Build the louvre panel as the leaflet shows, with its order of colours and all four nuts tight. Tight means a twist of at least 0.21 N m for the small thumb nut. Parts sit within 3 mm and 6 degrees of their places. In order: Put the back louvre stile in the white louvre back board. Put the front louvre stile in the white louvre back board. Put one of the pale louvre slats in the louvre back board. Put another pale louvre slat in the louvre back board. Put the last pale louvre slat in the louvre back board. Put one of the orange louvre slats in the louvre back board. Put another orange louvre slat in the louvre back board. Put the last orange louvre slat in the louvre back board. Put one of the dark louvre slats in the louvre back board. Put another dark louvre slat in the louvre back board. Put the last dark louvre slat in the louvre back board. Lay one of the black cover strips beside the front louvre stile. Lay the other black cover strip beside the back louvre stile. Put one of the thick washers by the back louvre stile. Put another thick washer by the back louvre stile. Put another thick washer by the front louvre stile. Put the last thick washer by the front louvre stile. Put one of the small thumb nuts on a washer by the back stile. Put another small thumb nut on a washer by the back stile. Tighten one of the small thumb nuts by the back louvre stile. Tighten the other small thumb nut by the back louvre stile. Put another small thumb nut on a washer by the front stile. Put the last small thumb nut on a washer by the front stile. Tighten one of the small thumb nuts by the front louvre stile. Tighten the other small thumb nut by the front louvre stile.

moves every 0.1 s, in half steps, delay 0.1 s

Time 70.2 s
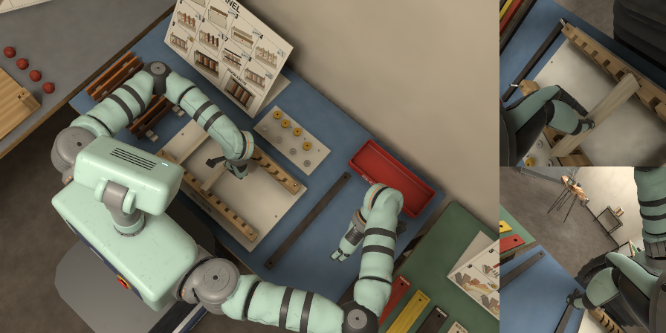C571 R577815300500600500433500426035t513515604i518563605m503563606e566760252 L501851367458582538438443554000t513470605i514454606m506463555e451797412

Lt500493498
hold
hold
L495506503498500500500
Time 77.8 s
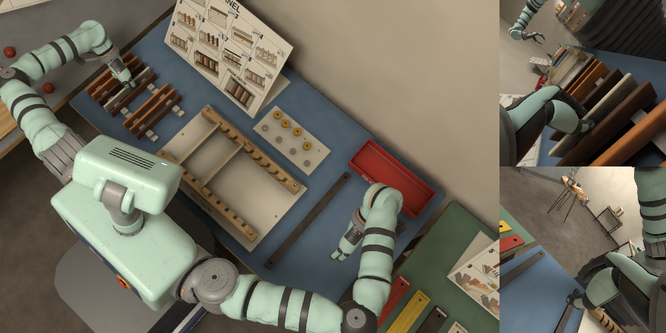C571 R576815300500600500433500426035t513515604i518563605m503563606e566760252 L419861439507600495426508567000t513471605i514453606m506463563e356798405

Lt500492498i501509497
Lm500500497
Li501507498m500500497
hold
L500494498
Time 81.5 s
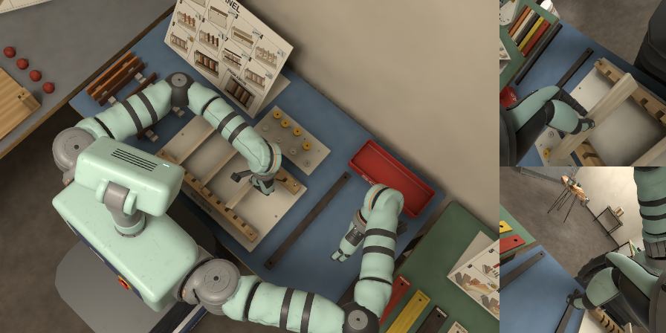C571 R577815300500600501433500426035t513515604i518563605m503563606e566760252 L520837350462586534436449558000t513470605i513453606m506463555e467787399

L498544498e498542492
L496534501
L498516498
L498502498
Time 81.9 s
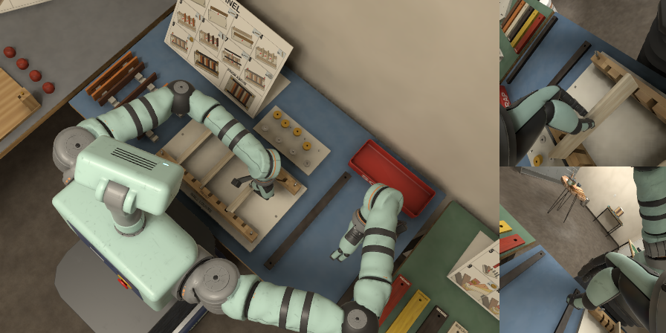C571 R577815300500600500433500426035t513515604i518563605m503563606e566761252 L520846350462586534436449558000t513470605i513453606m506463555e468794397

hold
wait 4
L496498501
hold
hold
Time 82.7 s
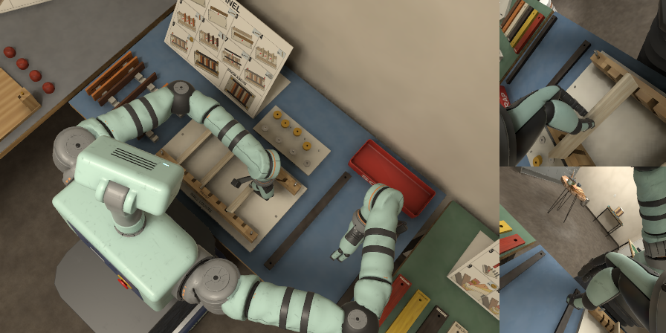C571 R577815300500600501433500426035t513515604i518563605m503563606e566761252 L520847350462586534436449558000t513470605i513453606m506463555e467795397

hold
L498500500500502502500
L498504500501502506500
L498508498
L498508498
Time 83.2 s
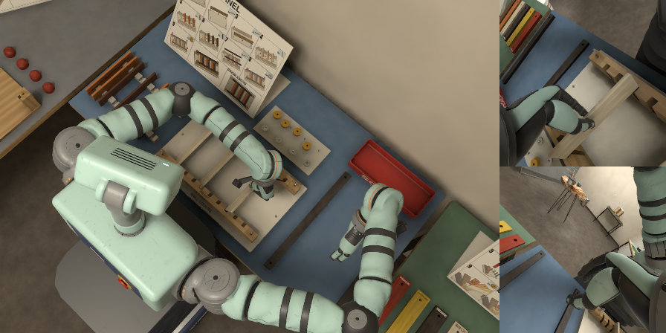C571 R577815300500600500433500426035t513515604i518563605m503563606e566761252 L520848350460585535438447558000t513470605i513453606m506463555e468795396

L496508501502500500500
L496508503t500493497
L495506503
L493506504
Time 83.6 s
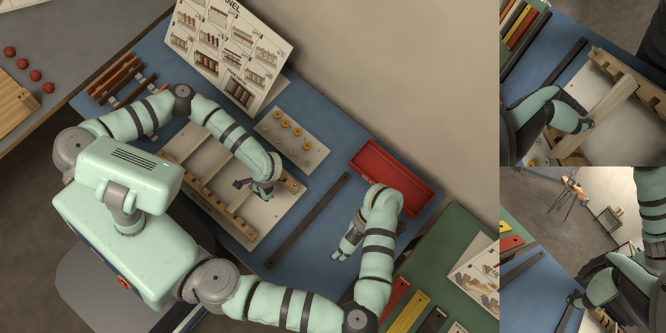C571 R577815300500600500433500426035t513515604i518563605m503563606e566761252 L520850350460585535438447558000t513470605i513454606m506463555e468796395

L493506504
L493504504
hold
hold
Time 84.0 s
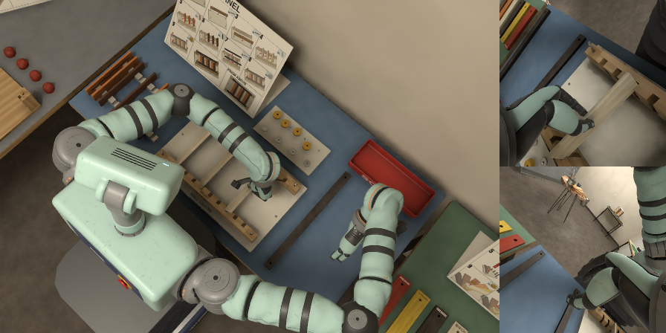C571 R577815300500600501433500426035t513515604i518563605m503563606e566761252 L519852351460585535438447558000t513470604i513454606m506463555e467798396

hold
L493504504498502498500
L489512506
L486518509500500498500
L484518511497500496500
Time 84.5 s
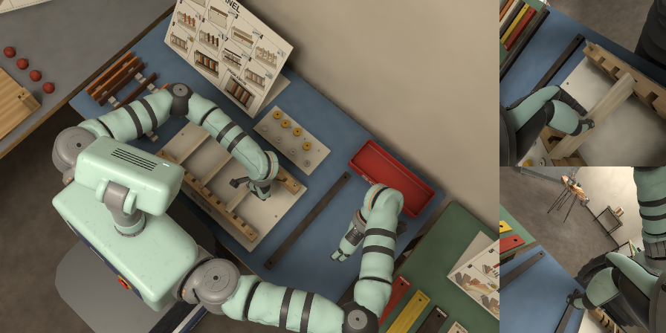C571 R577815300500600501433500426035t513515604i518563605m503563606e566761252 L518853351461585535438448559000t513470604i513454606m506463555e466799397

L486518511497500496500
L487514509t500495499i501506498
L491506504500500498500t500498500i500502500
L496500501t500501500i500499500
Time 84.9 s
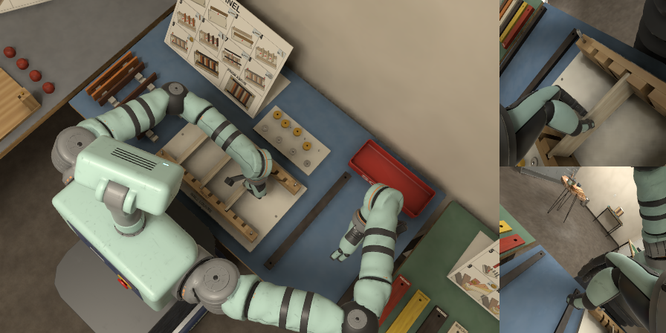C571 R577815300500600500433500426035t513515604i518563605m503563606e566761252 L516858354463586534437450560000t513470604i513454606m506463555e462803400

Lt500501500i500499500
Lt500502500i500498500
Lt500503500i500497500
Lt500504500i499496500
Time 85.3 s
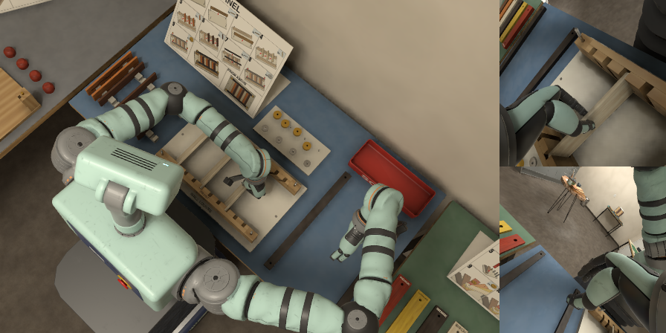C571 R577815300500600501433500426035t513515604i518563605m503563606e566761252 L516858354463587534437450560002t513472605i513452606m506463555e462803400

Lt500503499i499495499m500500502
Lt500500499m500501503
Lt500499500i500498500m500502504
Lm500501503
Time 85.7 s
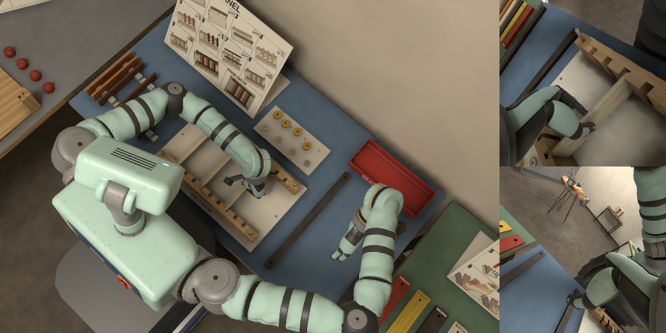C571 R577815300500600500433500426035t513515604i518563605m503563606e566761252 L516858354463587534437450560007t513475604i513448605m506463557e462803400

Li500501500m500501503
hold
Lm499500502
hold
L498496498m500499501
L501486496m500499501
L507474493497500496500
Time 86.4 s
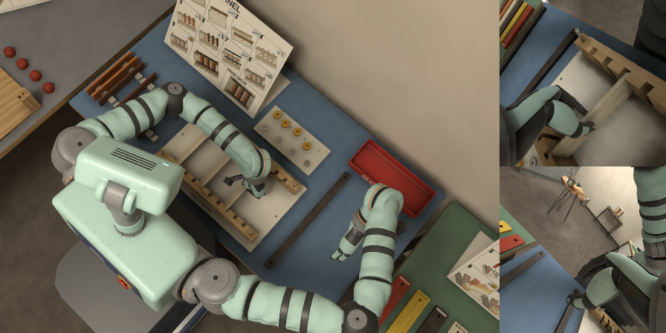C571 R577815300500600500433500426035t513515604i518563605m503563606e566761252 L516858354463587534437450560005t513474605i513448605m505465561e462803400

L505462495487500486500m500499501
L500456498477500476500
L494454501466500464500
L487452507461502457500e414558540
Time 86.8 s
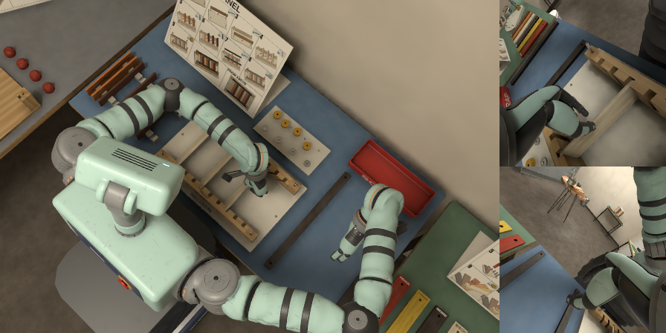C571 R577815300500600501433500426035t513515604i518563605m503563606e566761252 L517851352472593525433462564005t513474605i513448605m505464562e458803404

L474462522466500464500e409556535
L458474535477500476500e411540534
L441486549487500488500
L429496561
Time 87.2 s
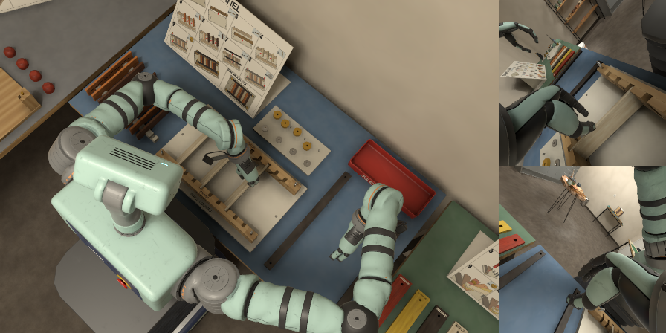C571 R576815300500600501433500426035t513515604i518563605m503563606e566760252 L513843356498600502427497569006t513474605i513448605m505464562e439813412

L424498567
L422498567500500500500
L419498565
L420500567e400486512
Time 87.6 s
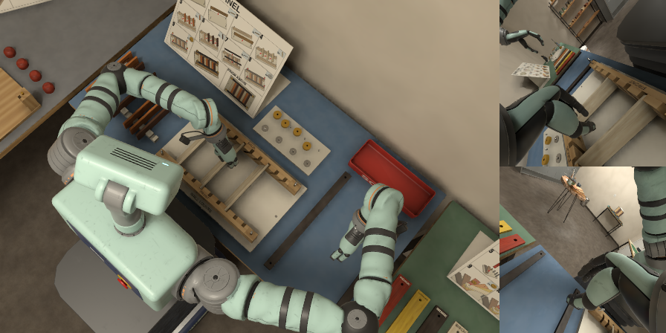C571 R577815300500600501433500426035t513515604i518563605m503563606e566760252 L497843370501600500427501568006t513474605i513448605m505463562e418812420

L422500567e401484504
L421500565
L420500567500498502500
L420498567
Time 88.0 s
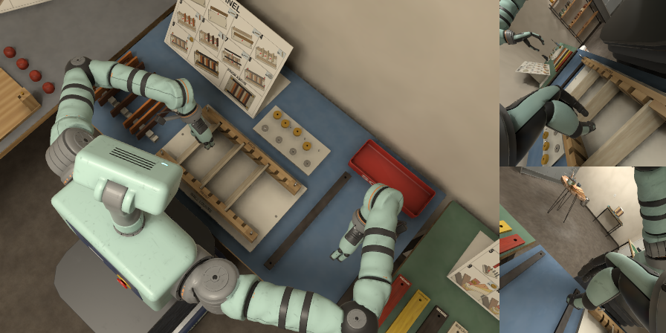C571 R577815300500600501433500426035t513515604i518563605m503563606e566760252 L480843385501600500427501568006t513474605i513448605m505463562e395808421

L422498567
L422500567
L421500565
L421498565
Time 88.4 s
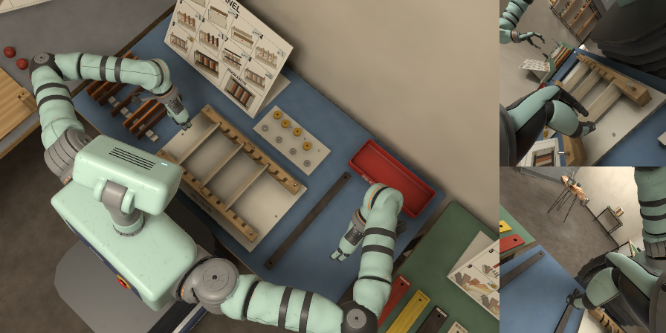C571 R576815300500600501433500426035t513515604i518563605m503563606e566760252 L463843399501600500426501568006t513474605i513448605m505463562e375798417

L422500567
L425504564e454470475
L437524552496498499500
L451542539493498495500
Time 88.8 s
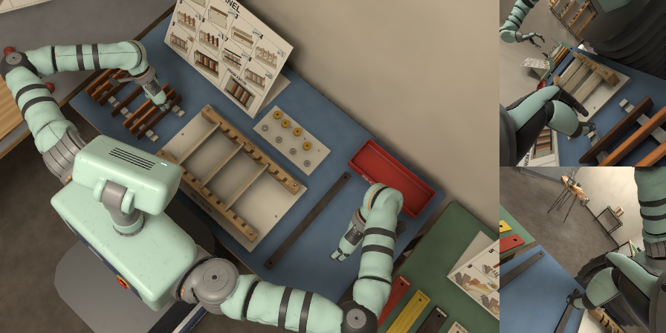C571 R576815300500600501433500426035t513515604i518563605m503563606e566760252 L446843414501600500426501568006t513474605i513448605m505463562e362789411

L472542522493500493500
L489534508495502495500
L496520501
hold
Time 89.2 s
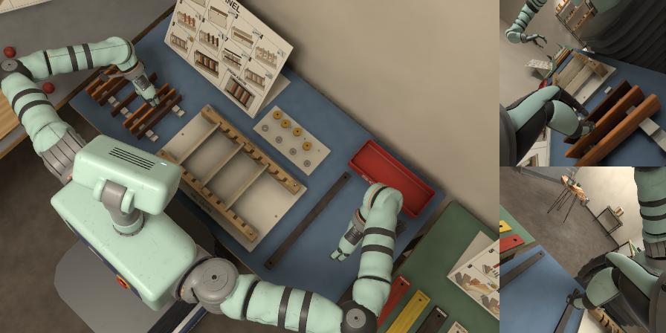C571 R576815300500600500433500426035t513515604i518563605m503563606e566760252 L440852420506600494427508567006t513474605i513448605m505463562e359794409

hold
hold
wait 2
L500496498
hold
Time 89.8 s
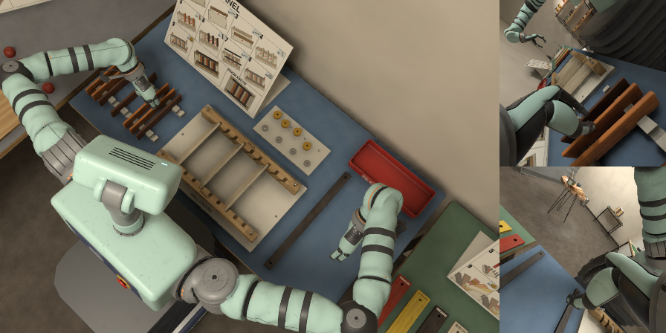C571 R576815300500600500433500426035t513515604i518563605m503563606e566760252 L440853419505600495427508567006t513474605i513448605m505463562e359795408

L500498498
L500498498
hold
L500498498
L500506498500498498500
L499516496
L497522496
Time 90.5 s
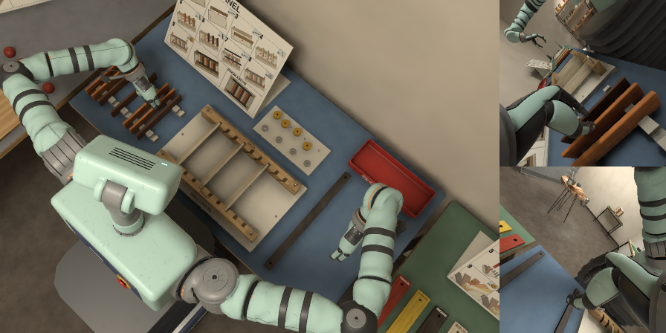C571 R576815300500600500433500426035t513515604i518563605m503563606e566760252 L440854419506600494426508567006t513474605i513448605m505463562e359795408

L500522498
L500520498
L500516498
hold
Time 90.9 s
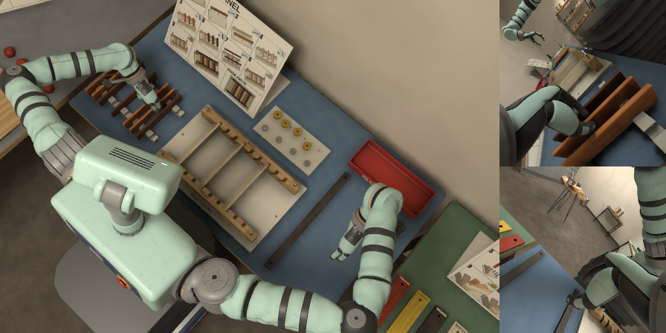C571 R576815300500600500433500426035t513515604i518563605m503563606e566760252 L440860419506600494426509567006t513474605i513448605m505463562e359799408

L498500498
Lt500497500i500503500
Lt500494500i501505500
Li501506500
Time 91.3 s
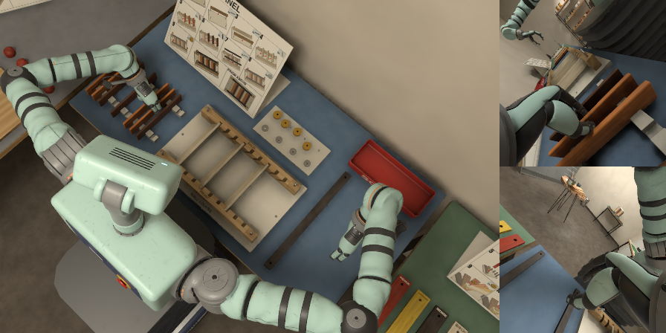C571 R576815300500600500433500426035t513515604i518563605m503563606e566760252 L440861419506600494426509567005t513474605i513448606m505463562e360800408

Lt500495500i501506500
Lt500498499i500503499
Lt501494498i501506498m500500499
Lt501493497i501506497m500500497
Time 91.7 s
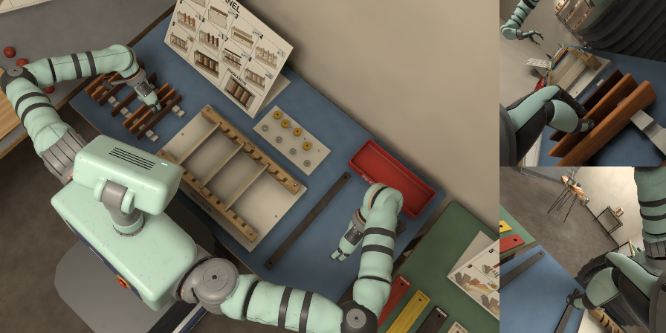C571 R576815300500600500433500426035t513515604i518563605m503563606e566760252 L440861419506600494426508567000t513470605i513452606m505463562e360800408

Lt500492498i501507498
Lm500500497
Lm500500497
Lt501493498i501508497
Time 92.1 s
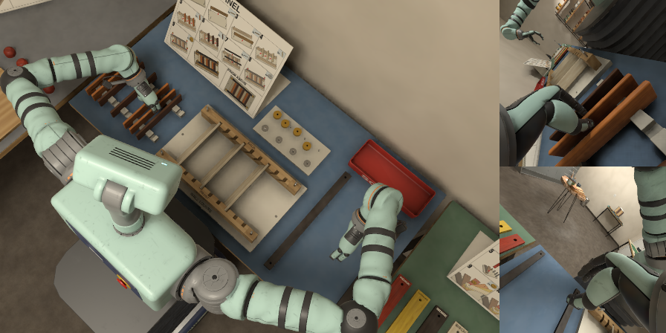C571 R576815300500600500433500426035t513515604i518563605m503563606e566760252 L440861419506600494426508567000t512469605i513453606m505463559e360800408

L500494498
L500480500m500500498
L500462500
L500432498
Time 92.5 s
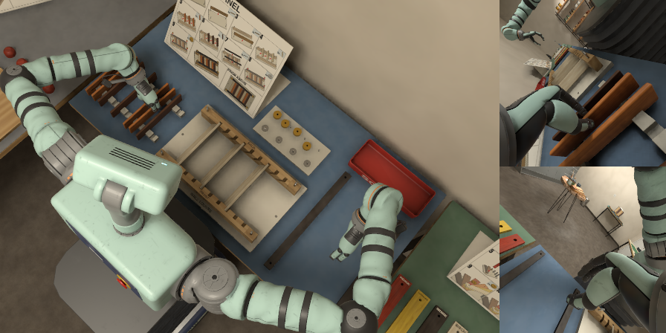C571 R576815300500600500433500426035t513515604i518563605m503563606e566760252 L440859419506600494426508567000t513469605i513453606m505463557e359799408

L499408496
L505402493502500502500
L514406487503500504500
L536434466508500509500
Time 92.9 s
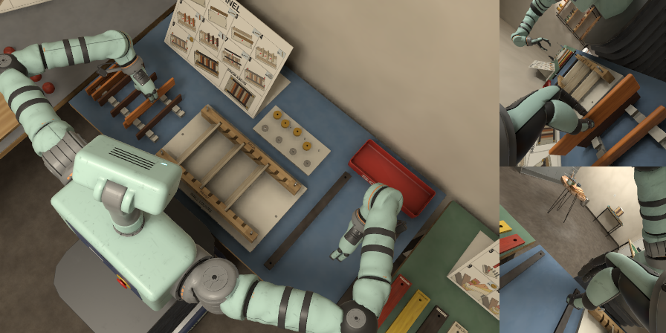C571 R576815300500600500433500426035t513515604i518563605m503563606e566760252 L441839418505600496426506567000t513469605i513453605m506463556e358787409

L559464447513500516500
L575482436516500519500
L582492430519500521500
L583496428519500521500
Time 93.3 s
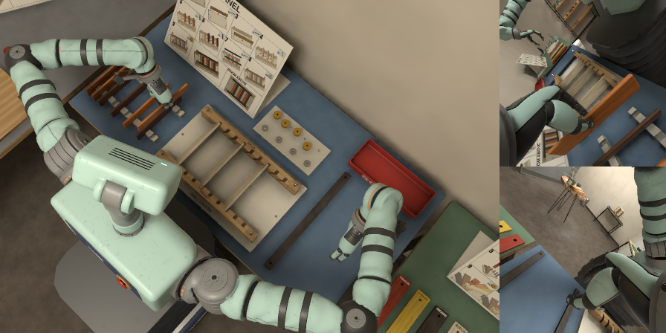C571 R576815300500600500433500426035t513515604i518563605m503563606e566760253 L455832407492599507426489567000t513469605i513453605m506463556e367785416

L581496426520500518500
L581496424520500518500
L581496426519500521500
L579498429519500521500
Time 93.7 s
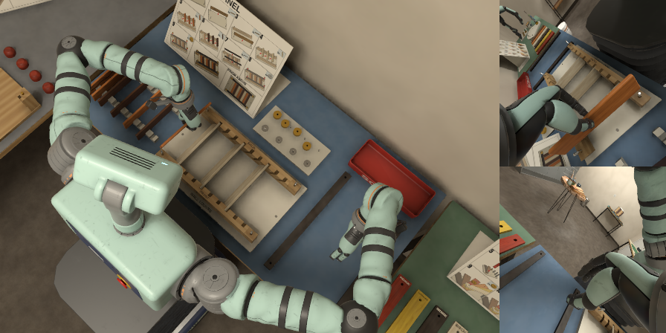C571 R576815300500600500433500426035t513515604i518563605m503563606e566760252 L470832394478595520429470564000t513469605i513453605m506463556e397791426

L576500431518500519500
L558514445515500513500e618498476
L538530464510500508500
L515540483
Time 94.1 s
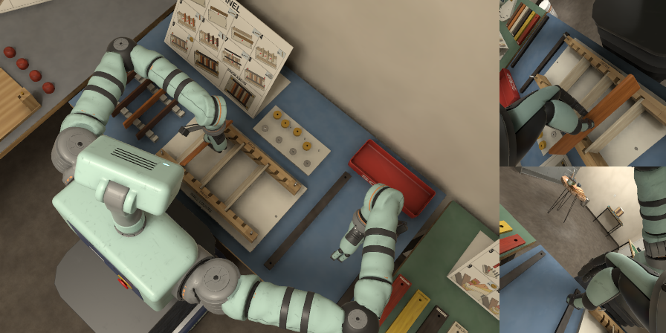C571 R577815300500600500433500426035t513515604i518563605m503563606e566760252 L488835379463586534436450558000t513469605i513453605m506463556e430788424

L499546496
L496542501
L498532500
L498516498
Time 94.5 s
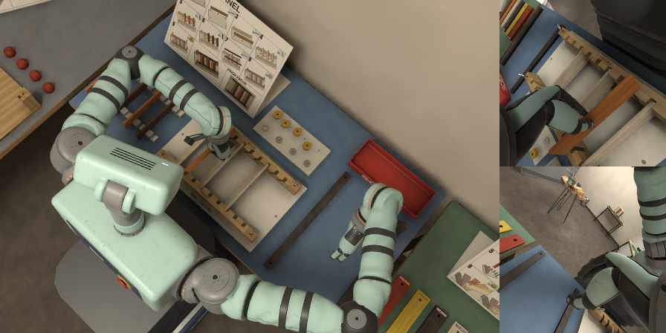C571 R576815300500600500433500426035t513515604i518563605m503563606e566760252 L489845378462586534436449558000t513469605i513453605m506463556e434794422

hold
L498498498
hold
hold
hold
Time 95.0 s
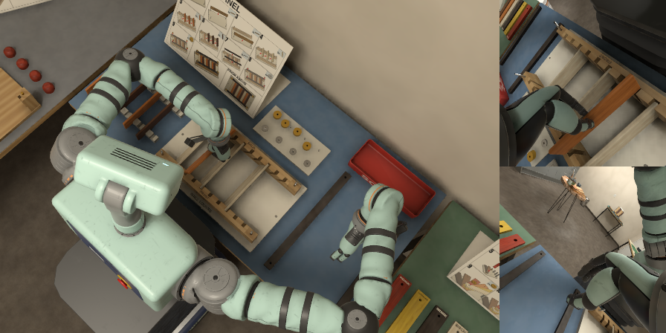C571 R577815300500600501433500426035t513515604i518563605m503563606e566760252 L489846378463586534436449558000t513469605i513453605m506463556e433796421

L496498501
hold
L496496501
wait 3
L498502498505498503500
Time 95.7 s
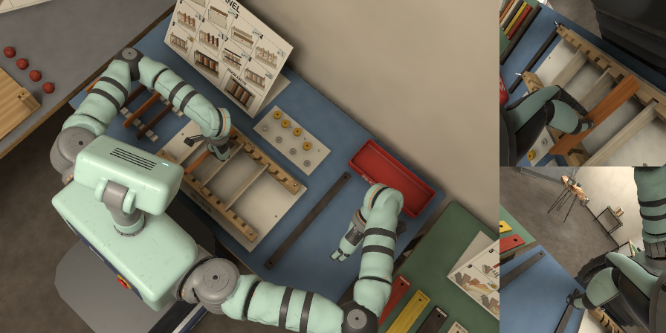C571 R577815300500600501433500426035t513515604i518563605m503563606e566760252 L489846378463586534436449558000t513469605i513453605m506463556e433796421

L498506498509496504500
L498506498509496504500
L498508498507496505500
L498508498505498503500i501506498m500499499
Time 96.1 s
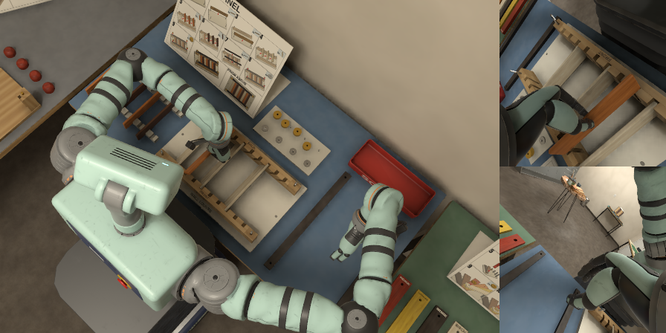C571 R577815300500600500433500426035t513515604i518563605m503563606e566760252 L489848378459583537436445554000t513469605i513453605m506463556e436795421

L498508500
L495508503
L493508504
L493508504
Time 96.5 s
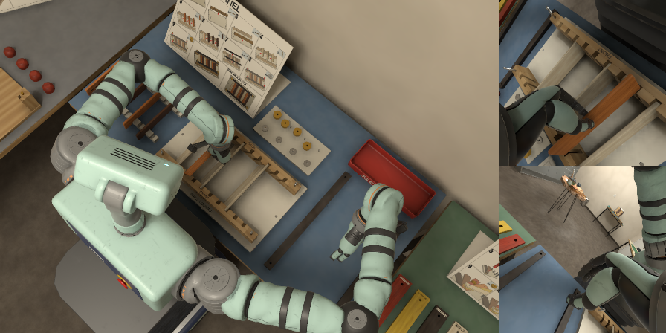C571 R577815300500600501433500426035t513515604i518563605m503563606e566760252 L489850378458582539437443552000t513469605i513453606m506462555e436796420

L493506504
L494502501
L496500501
hold
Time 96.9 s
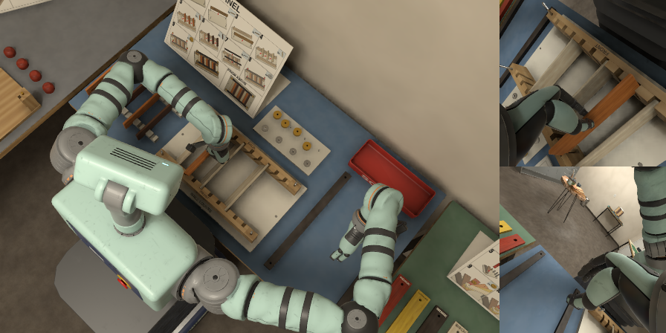C571 R577815300500600501433500426035t513515604i518563605m503563606e566760252 L488852379458582539437443552000t513469605i513453606m506462555e435797420

hold
L493504504500500498500
L489512506497500496500e480522500
L487516509e476526501
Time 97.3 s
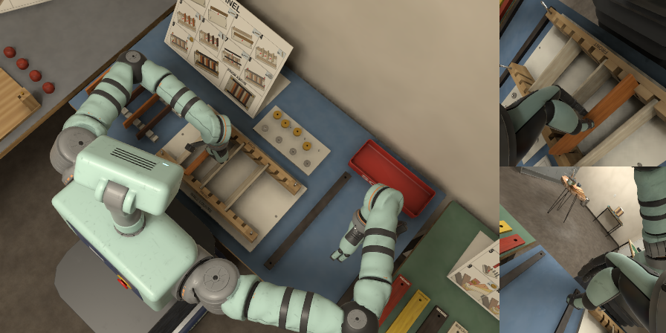C571 R577815300500600501433500426035t513515604i518563605m503563606e566760252 L487853380458582538436444552000t513469605i513453605m506462555e434798421

L484518511497500496500
L486518511
L489514508499500496500t501494498i501505499
L493506506t500498500i500502500
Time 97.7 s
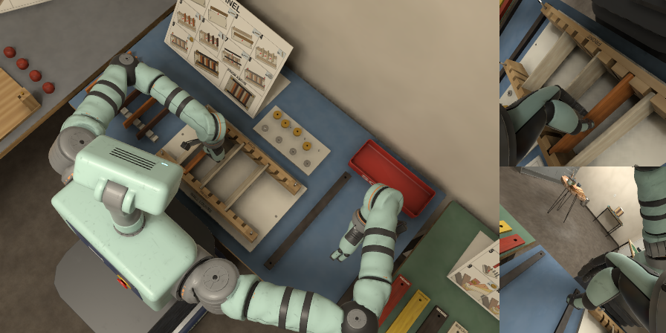C571 R577815300500600500433500426035t513515604i518563605m503563606e566760252 L484857382460584537435446553000t513469605i513453606m506462555e429803421

L496500501t500501500i500499500
Lt500502500
Lt500502499i500498499
Lt500502500i499497500
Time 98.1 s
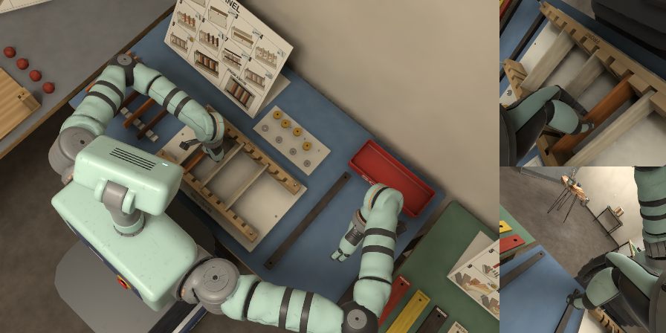C571 R577815300500600501433500426035t513515604i518563605m503563606e566760252 L484858382461584537435446553002t512471605i513452606m506462555e427804421

Lt500504500i499496500
Lt500503500m500500501
Lt500501500i500498500m500501503
Lm500501504
